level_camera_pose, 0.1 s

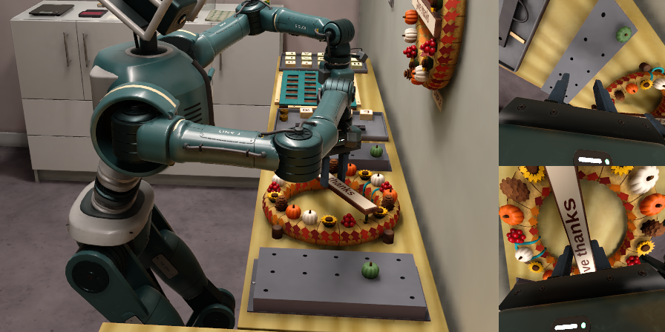R 192 682 1378, 0 100 0, -88 0 -47, 36. L 224 621 1667, 0 100 0, 35 0 -94, 46. Base. Camera 769, 0 43 90, 100 0 0
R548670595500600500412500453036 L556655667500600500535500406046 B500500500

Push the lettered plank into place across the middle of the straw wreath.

R548673595500600500412500453000
